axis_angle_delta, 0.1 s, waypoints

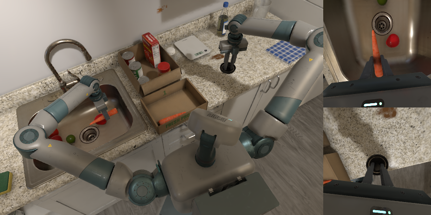R 525 -396 277, 0 0 -100, -26 -97 0, 22. L 568 321 162, 0 0 -100, 99 15 0, 26. Base. Camera -182 187 1113, 57 -14 -81, -35 -93 -8

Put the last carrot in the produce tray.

right position: 0.0 0.0 0.0; rotation: 0.75 -0.66 0.05 0.3; gripper: 0.1
left position: -0.4 -1.0 4.8; rotation: 0.51 -0.64 -0.57 0.1; gripper: 2.4
base: 0.0 0.0 0.0
